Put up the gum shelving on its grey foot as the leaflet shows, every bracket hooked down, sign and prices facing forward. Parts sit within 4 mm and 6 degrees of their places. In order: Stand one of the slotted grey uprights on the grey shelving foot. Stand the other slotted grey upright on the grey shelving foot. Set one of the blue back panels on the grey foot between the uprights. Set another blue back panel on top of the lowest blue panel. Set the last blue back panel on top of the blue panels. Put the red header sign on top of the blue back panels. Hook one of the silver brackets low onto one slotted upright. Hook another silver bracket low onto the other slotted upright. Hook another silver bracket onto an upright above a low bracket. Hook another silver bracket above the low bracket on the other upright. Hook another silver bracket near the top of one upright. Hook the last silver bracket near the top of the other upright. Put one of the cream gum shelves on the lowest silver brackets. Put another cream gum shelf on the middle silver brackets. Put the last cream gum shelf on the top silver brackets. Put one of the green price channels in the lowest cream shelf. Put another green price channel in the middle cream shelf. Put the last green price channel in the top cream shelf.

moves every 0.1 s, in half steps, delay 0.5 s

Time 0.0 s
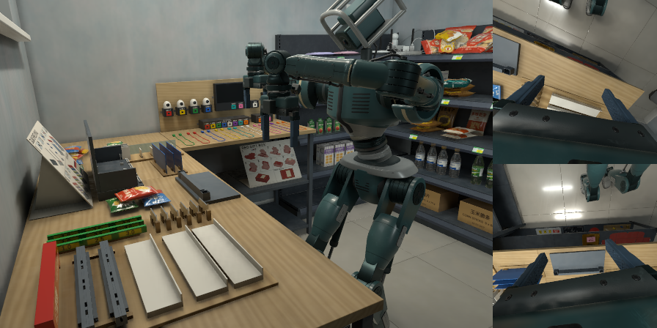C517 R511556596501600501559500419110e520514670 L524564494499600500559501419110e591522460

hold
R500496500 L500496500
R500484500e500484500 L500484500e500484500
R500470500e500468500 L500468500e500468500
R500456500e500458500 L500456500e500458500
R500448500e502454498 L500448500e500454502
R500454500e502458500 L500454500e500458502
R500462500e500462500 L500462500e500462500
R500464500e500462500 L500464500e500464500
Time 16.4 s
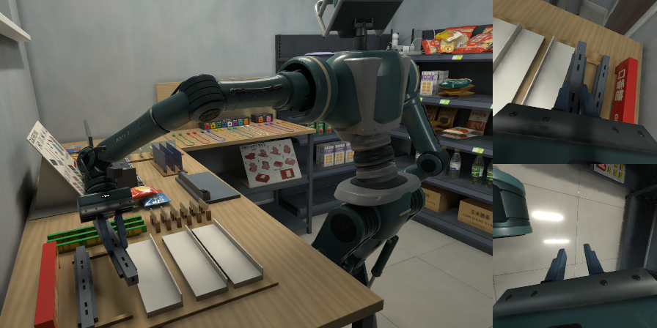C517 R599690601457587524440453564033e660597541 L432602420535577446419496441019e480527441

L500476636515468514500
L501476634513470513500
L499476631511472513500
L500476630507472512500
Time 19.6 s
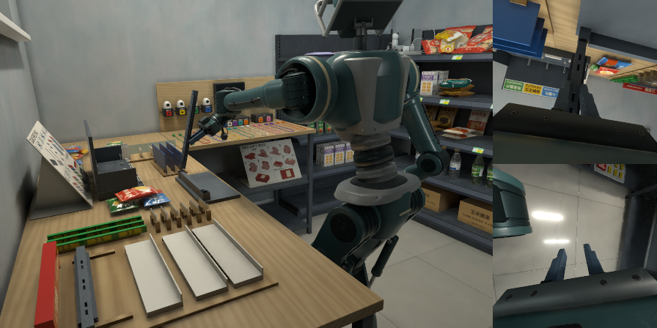C517 R599690601457587524440453564033e660597541 L441587600423551461545501411019e486543548

L502508500
hold
L505500503500500498500
L505500503501500496500
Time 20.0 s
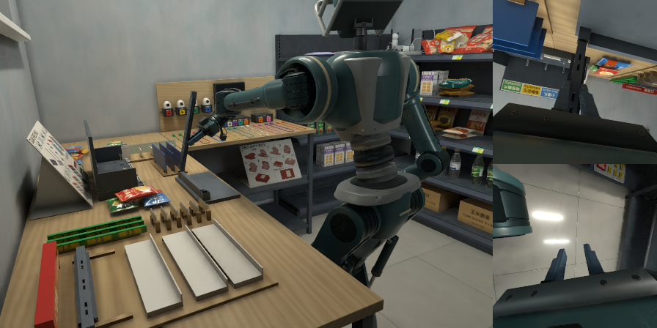C517 R599690601457587524440453564033e660597541 L439588599425552461547501412019e486543547

L497498497507500489500
L487498493511500482500
L480498489511500478500
L480500489511500480500
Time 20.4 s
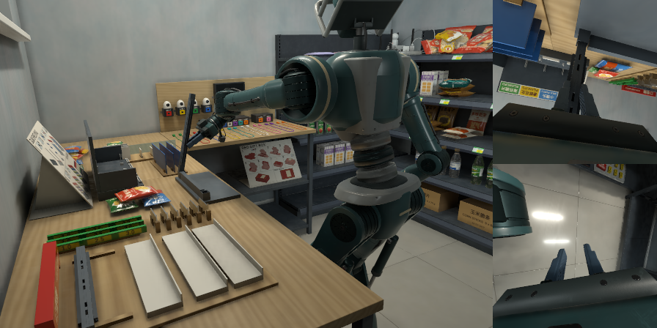C517 R599690601457587524440453564033e660597541 L439590598425553461547501412019e486543547

L482504489508500483500
L486504490507500489500
L491504494503500495500
L497500497
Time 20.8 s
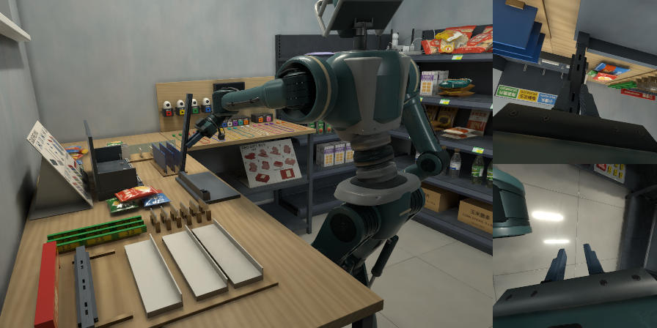C517 R599690601457587524440453564033e660597541 L438590598429560463547501412019e483542545

hold
hold
L497510497503500497500
L495522495506500493500
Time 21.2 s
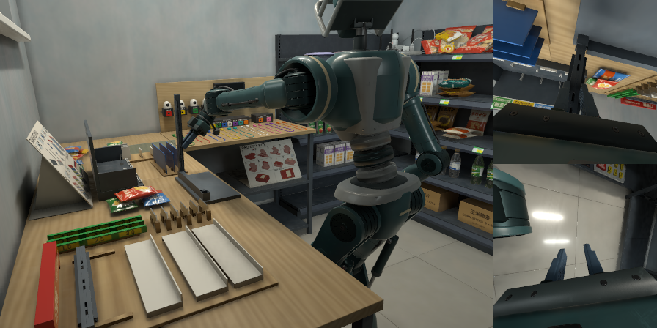C517 R599690601457587524440453564033e660597541 L434590596438572468547501412019e478541539

L497524497504500493500
L499522498
L499524498
L497520497501500496500
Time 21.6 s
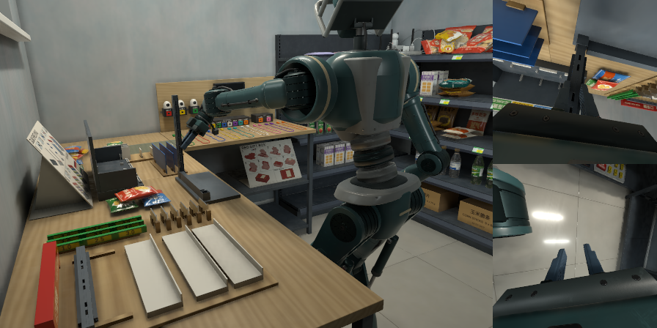C517 R599690601457587524440453564033e660597541 L434591596438572468547501412019e478541539

hold
hold
L497514497501500496515
hold
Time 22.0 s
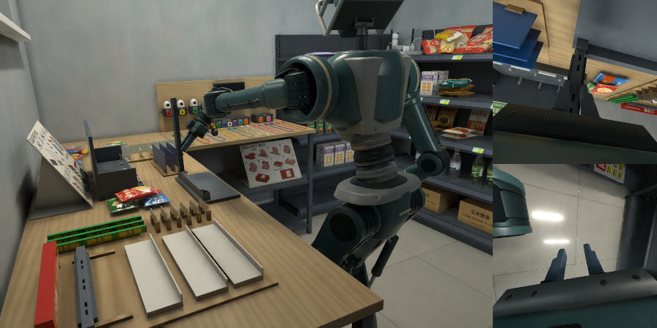C517 R599690601457587524440453564033e660597541 L433594596440574470547502412020e478542539

hold
hold
hold
hold
L502502500
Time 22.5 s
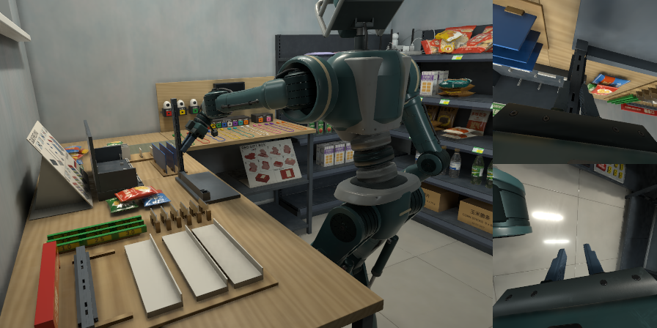C517 R599690601457587524440453564033e660597541 L433595596441575470546501411029e478543538

L509500504
hold
L505500503
hold
hold
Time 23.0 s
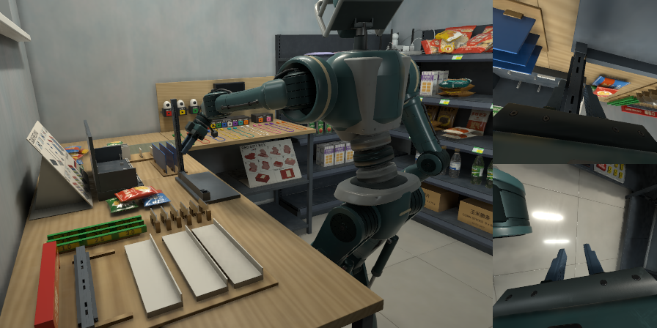C517 R599690601457587524440453564033e660597541 L433595596442576471546501411034e478543538

hold
hold
hold
hold
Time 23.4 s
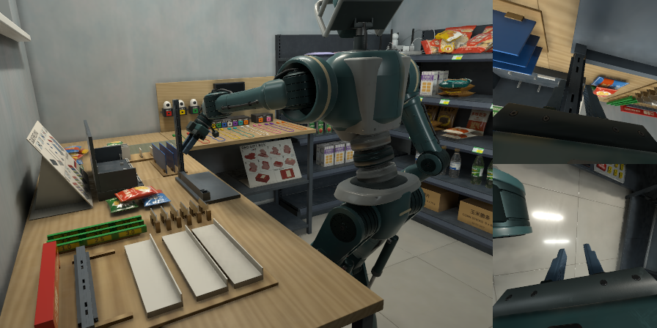C517 R599690601457587524440453564033e660597541 L435596596442576470547501412034e478543539

hold
hold
hold
hold
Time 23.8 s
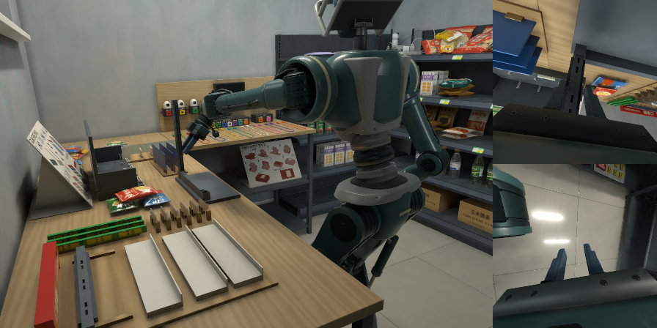C517 R599690601457587524440453564033e660597541 L435596596442576470547501412034e478543539

hold
hold
hold
hold
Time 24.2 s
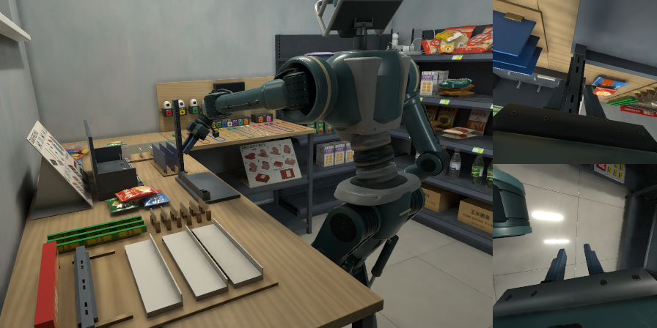C517 R599690601457587524440453564033e660597541 L435596596442576470547501412034e478543539

L498500501500500500466
hold
hold
hold
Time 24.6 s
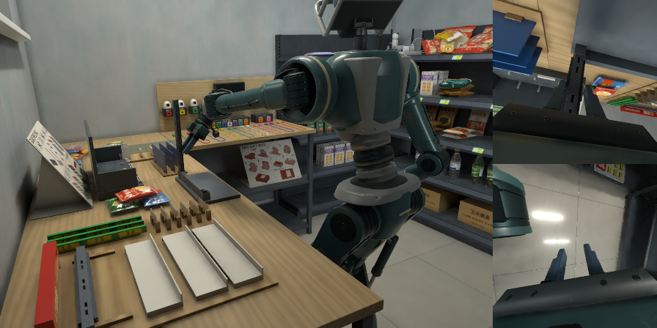C517 R599690601457587524440453564033e660597541 L435596596442576470547501412034e478543539

hold
hold
hold
L500504500
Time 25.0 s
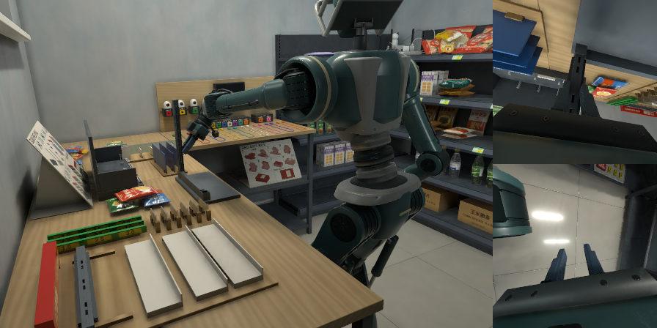C517 R599690601457587524440453564033e660597541 L434596596442576470547501412020e479543539

L500508500
hold
hold
L500504500
L500500500500500498515
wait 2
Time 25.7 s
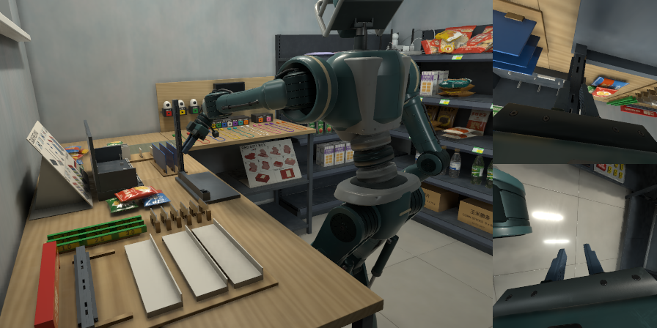C517 R599690601457587524440453564033e660597541 L435596596441575470547501412019e479543539

hold
hold
hold
hold
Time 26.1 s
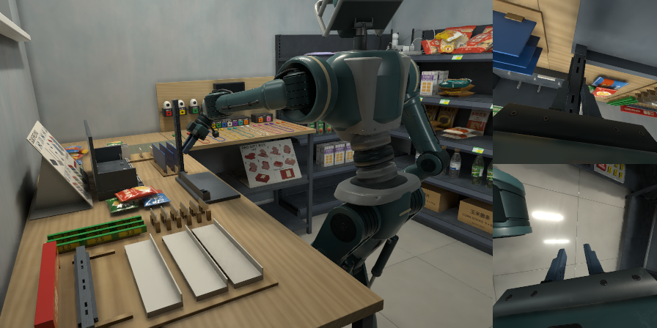C517 R599690601457587524440453564033e660597541 L435596596442576470547501412029e479543539

hold
hold
hold
hold
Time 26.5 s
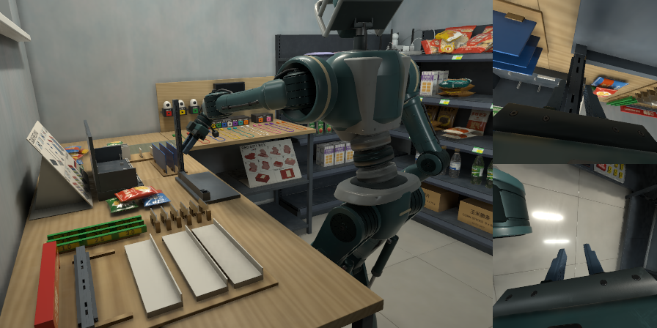C517 R599690601457587524440453564033e660597541 L435596596442576470547501412034e479543539

hold
hold
hold
hold
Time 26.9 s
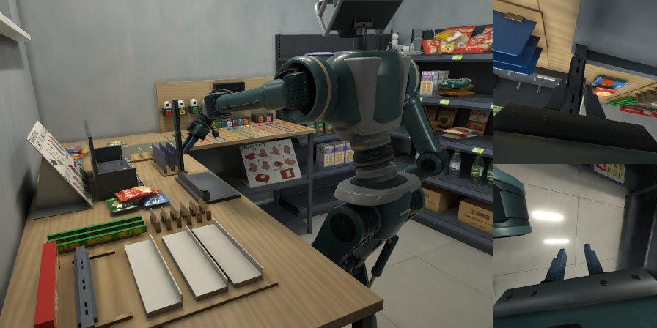C517 R599690601457587524440453564033e660597541 L435596596442576470547501412034e479543539

hold
hold
hold
hold
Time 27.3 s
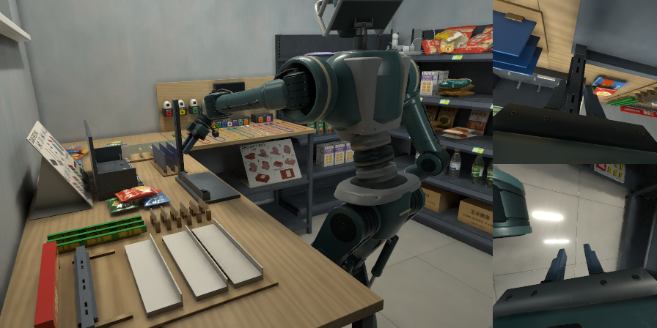C517 R599690601457587524440453564033e660597541 L434596596442576470547501412034e479543539

hold
L523482514
L546468523500502500466
L552476506496512491500e489484493
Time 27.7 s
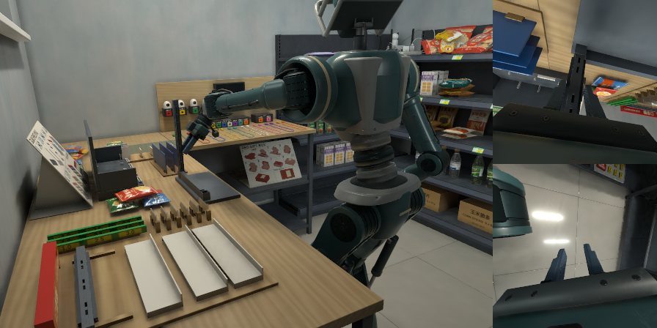C517 R599690601457587524440453564033e660597541 L434596596442576470547501412034e479543539

L541498475491522479500e468488461
L522516435485532468500
L510530408482540463500
L498534388482540463500
L488532380484536463500
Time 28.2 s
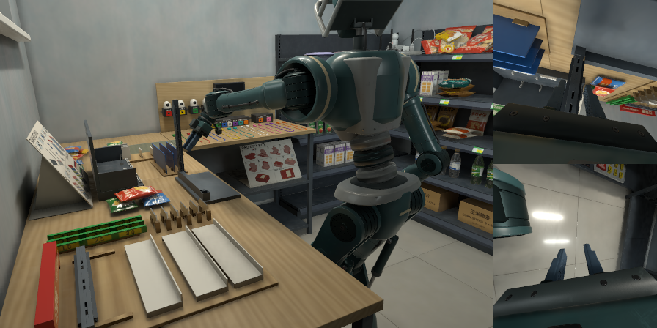C517 R599690601457587524440453564033e660597541 L441591599442576471545501411028e478541539

L478526377486530464500
L469522379490526467500
L465520380491524469500e487486390
L462516384492520471500
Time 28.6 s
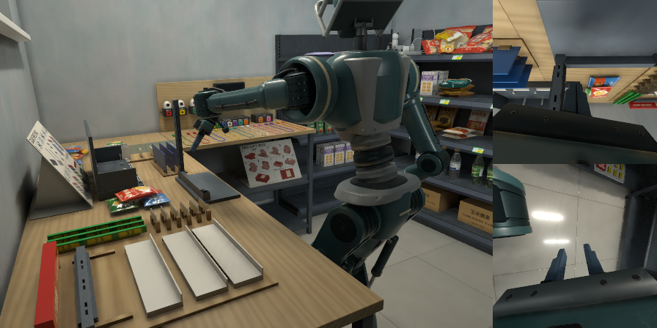C517 R599690601457587524440453564033e660597541 L445594588451584475524486404000e470541526

L462512386494518474500
L462512386496518474500
L462512384497520477500
L462510384499520477500
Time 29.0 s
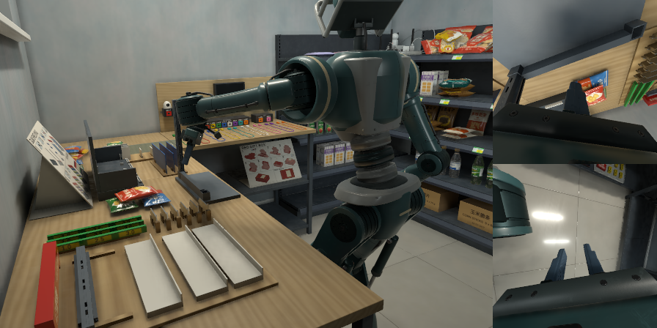C517 R599690601457587524440453564033e660597541 L440600562468592477495474404000e462542500

L464510384501518480500
L466508385500518482500
L466508383500520484500
L468508383502520484500
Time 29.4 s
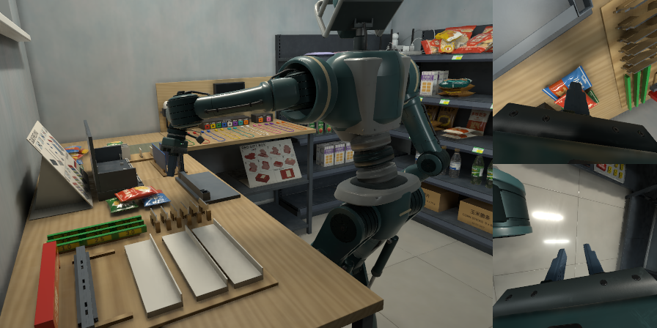C517 R599690601457587524440453564033e660597541 L431603535484596477473473408000e463538474

L473506382503518486500
L475504381503518488500
L476504379503520488500
L477504381502520490500
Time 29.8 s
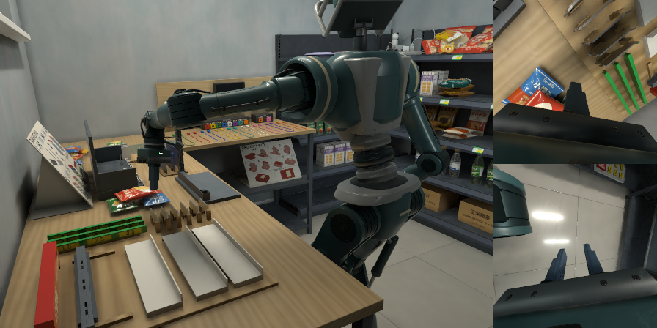C517 R599690601457587524440453564033e660597541 L423605510495598478456478413000e468535459

L480504378502520492500
L482502378501522494500
L484502377501522494500
L486502377501522496500
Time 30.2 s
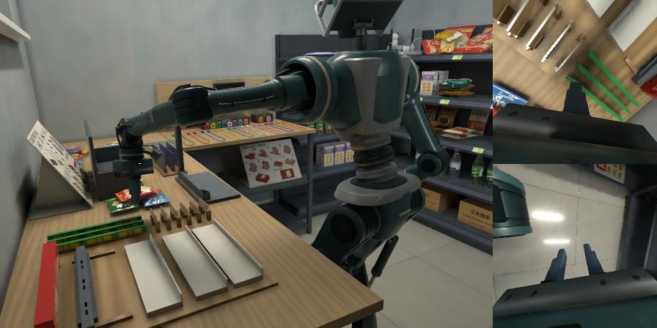C517 R599690601457587524440453564033e660597541 L417606487501598480444484418000e472533451

L488500378500522498500
L491498376498522500500
L493498377496524501500
L494496379493524502500
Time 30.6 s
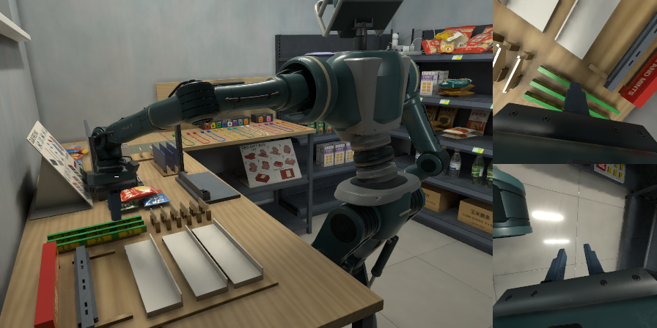C517 R599690601457587524440453564033e660597541 L412607461504598482432489428000e477530445

L494494396491522502500
L495496419491518502500
L496498456494512501500
L499498485
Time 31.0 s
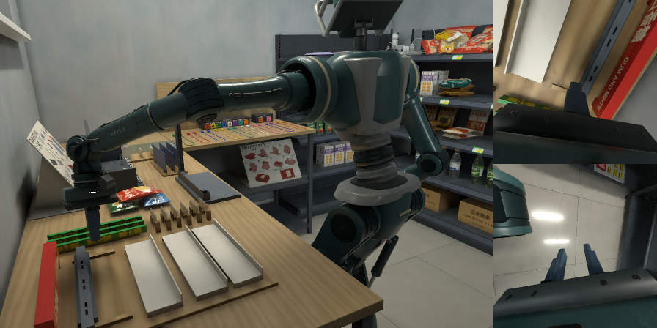C517 R599690601457587524440453564033e660597541 L409608431503598481420491441000e479528443

hold
hold
L496522499500498502500
L494542499501498504500
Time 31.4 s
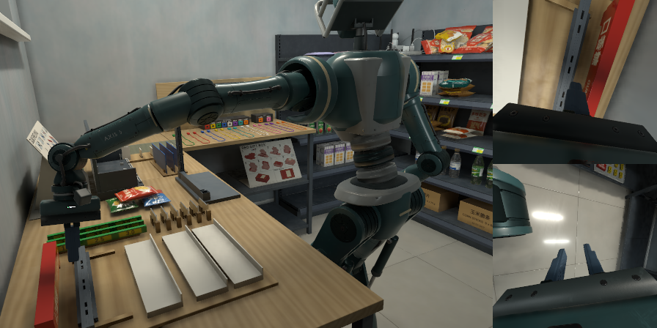C517 R599690601457587524440453564033e660597541 L408607412498597476413487453000e478530443

L494548501
L496540499500500502500
L505530503
L515520508
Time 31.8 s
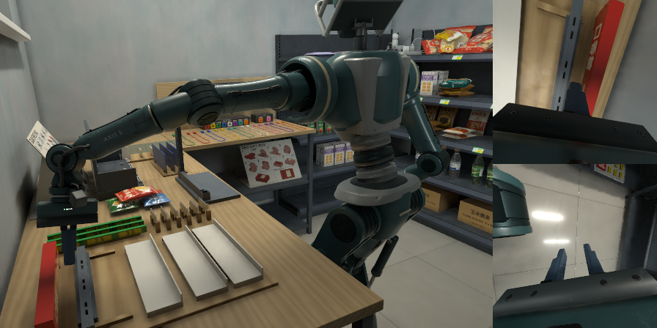C517 R599690601457587524440453564033e660597541 L408607410497597475412486455000e477531444

L524510510
L529504515
L533502518
L528500519
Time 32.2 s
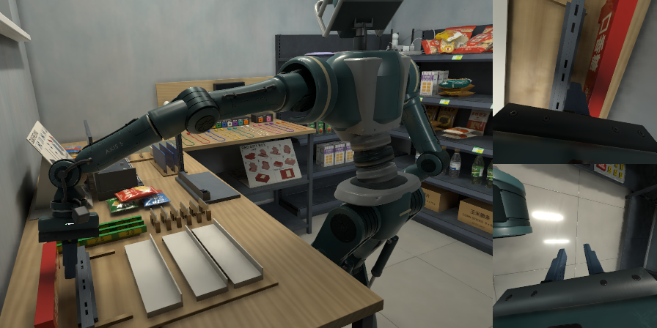C517 R599690601457587524440453564033e660597541 L407617410496597475413485454000e475535448

L518500512
hold
hold
hold
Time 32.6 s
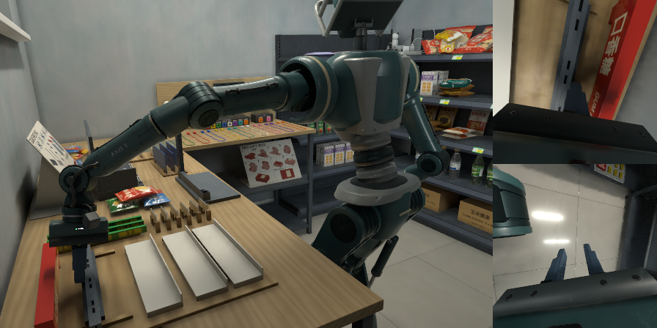C517 R599690601457587524440453564033e660597541 L411618412496597475413484454000e478530443

hold
L500500498
L501500496
hold
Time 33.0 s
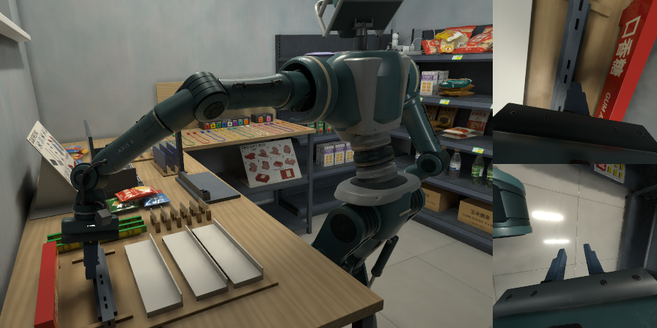C517 R599690601457587524440453564033e660597541 L415618415496597475413484454000e481526440

hold
L500500500
hold
L500498500
L498490500
L499476498500500498529
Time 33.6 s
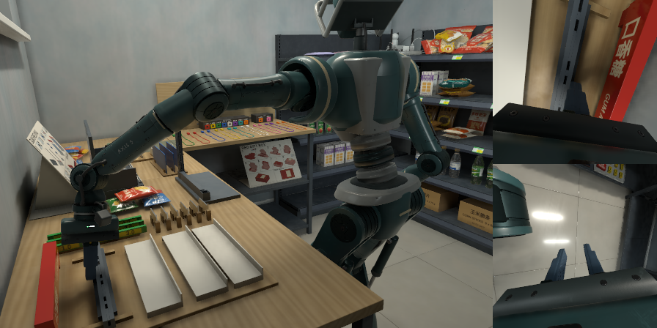C517 R599690601457587524440453564033e660597541 L415618414496597475413484454000e481526440

L505456489492498490500
L515440481482496481500
L525450475470496472500
L531472473463496466500
L533494475461496466500
L532504477462498468500
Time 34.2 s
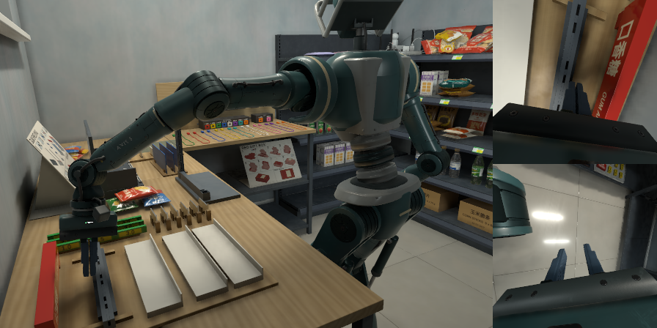C517 R599690601457587524440453564033e660597541 L415615414497597475412485454006e481525439

L527508482471498476500
L522508487478498482500
L512506493
L505502497497500497500
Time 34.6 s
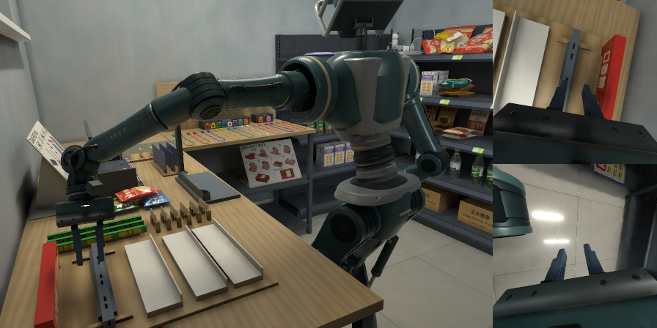C517 R599690601457587524440453564033e660597541 L422606408520585451411494454029e478528443

L500500498
L500500500
hold
hold
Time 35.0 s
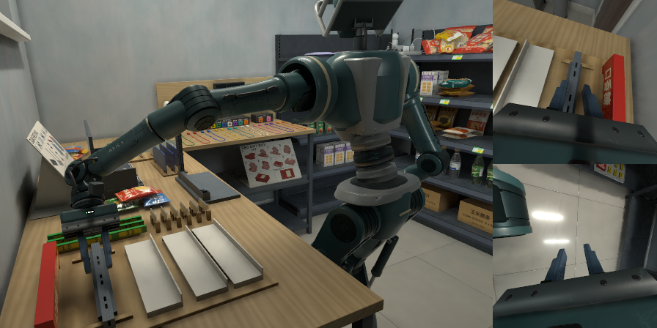C517 R599690601457587524440453564033e660597541 L426608405531572438412498453029e475533447

L500500502
hold
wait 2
L498520500
L499540498
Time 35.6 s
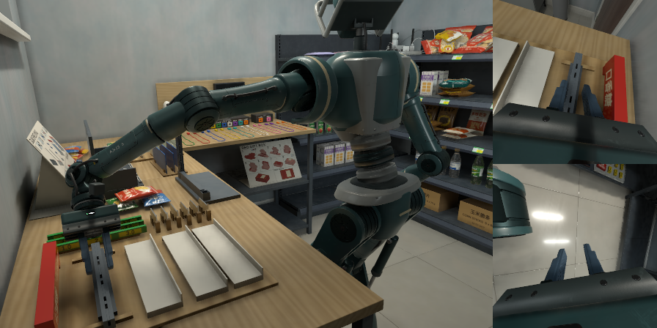C517 R599690601457587524440453564033e660597541 L426608405532572438412498453029e475534447

L500548498
L500542498
L500526500
hold
hold
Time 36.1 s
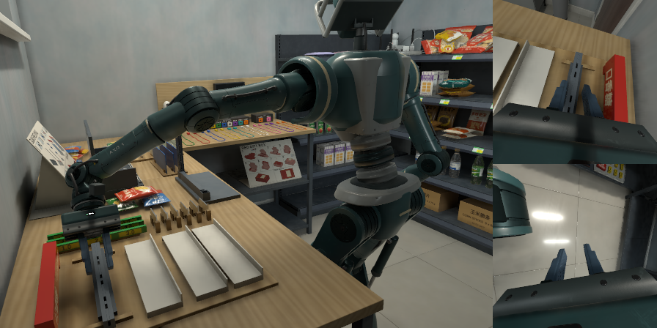C517 R599690601457587524440453564033e660597541 L426609405531572438412498453029e475535448

L500500500500502500471
hold
hold
hold
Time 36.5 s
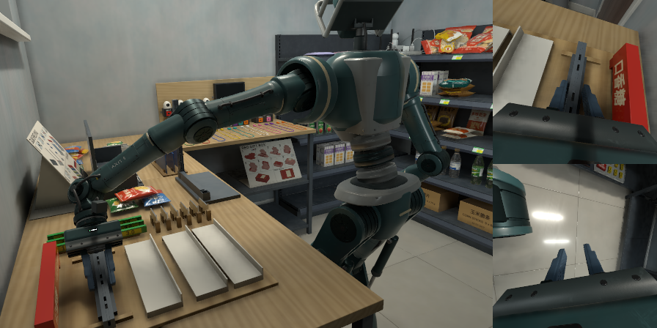C517 R599690601457587524440453564033e660597541 L426618405532572438412499453029e473542452

hold
hold
L500470500
L500442498
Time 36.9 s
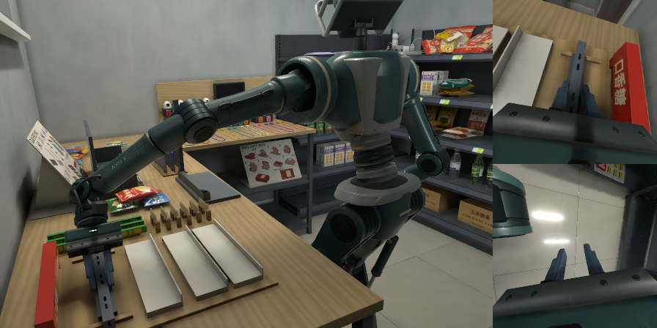C517 R599690601457587524440453564033e660597541 L426618405531572438411499454020e473541452

L501424496500496502500
L502424499
L500436500
L500454502500502500500
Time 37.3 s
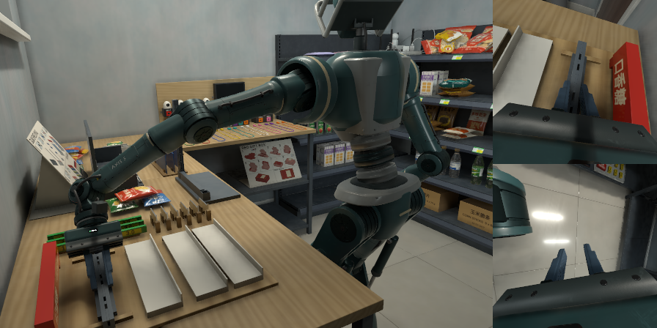C517 R599690601457587524440453564033e660597541 L426618405531572438411499454019e473541452

L501478502
hold
hold
hold
